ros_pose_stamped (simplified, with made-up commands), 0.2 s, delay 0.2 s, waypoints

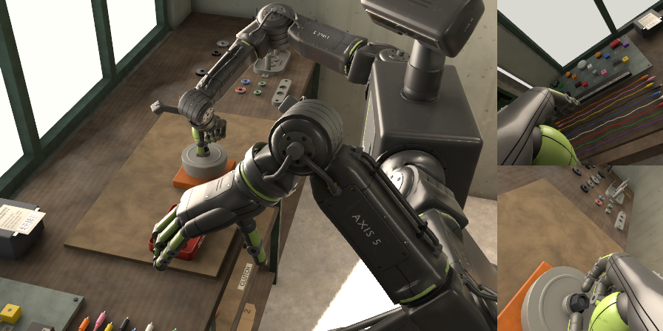R 482 -277 106, -1 0 -100, -8 -100 1, 16, tips 17 25 106, 17 69 108, 6 44 73, -10 41 64, -22 40 58. L 327 441 457, 0 0 -100, -100 0 0, 96, tips 15 12 123, 21 -106 124, 4 -106 125, -13 -107 122, -28 -104 102. Base. Camera 227 951 976, 9 -80 -59, -99 -12 1
right_pose: {position: {x: 0.4822, y: -0.2767, z: 0.1062}, orientation: {x: 0.999, y: -0.039, z: -0.003, w: 0.003}}
right_gripper: {position: 0.0164}
right_thumb: {thumb_x: 0.0172, thumb_y: 0.0250, thumb_z: 0.1063}
right_index: {index_x: 0.0173, index_y: 0.0690, index_z: 0.1080}
right_middle: {middle_x: 0.0058, middle_y: 0.0438, middle_z: 0.0735}
right_ring: {ring_x: -0.0098, ring_y: 0.0410, ring_z: 0.0641}
right_little: {little_x: -0.0218, little_y: 0.0396, little_z: 0.0578}
left_pose: {position: {x: 0.3272, y: 0.4414, z: 0.4566}, orientation: {x: 0.707, y: -0.707, z: 0.000, w: 0.001}}
left_gripper: {position: 0.0960}
left_thumb: {thumb_x: 0.0150, thumb_y: 0.0120, thumb_z: 0.1231}
left_index: {index_x: 0.0211, index_y: -0.1056, index_z: 0.1242}
left_middle: {middle_x: 0.0040, middle_y: -0.1062, middle_z: 0.1253}
left_ring: {ring_x: -0.0126, ring_y: -0.1069, ring_z: 0.1215}
left_little: {little_x: -0.0281, little_y: -0.1044, little_z: 0.1022}
base: {forward: 0.0000, left: 0.0000, turn_left: 0.000}

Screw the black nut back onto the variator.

right_pose: {position: {x: 0.4822, y: -0.2780, z: 0.1055}, orientation: {x: 0.908, y: 0.418, z: -0.003, w: -0.001}}
right_gripper: {position: 0.0171}
right_thumb: {thumb_x: 0.0166, thumb_y: 0.0251, thumb_z: 0.1062}
right_index: {index_x: 0.0168, index_y: 0.0697, index_z: 0.1076}
right_middle: {middle_x: 0.0058, middle_y: 0.0438, middle_z: 0.0737}
right_ring: {ring_x: -0.0098, ring_y: 0.0400, ring_z: 0.0657}
right_little: {little_x: -0.0216, little_y: 0.0396, little_z: 0.0593}
left_pose: {position: {x: 0.3273, y: 0.4403, z: 0.4568}, orientation: {x: 0.707, y: -0.707, z: 0.000, w: 0.000}}
base: {forward: -0.0001, left: 0.0002, turn_left: 0.001}
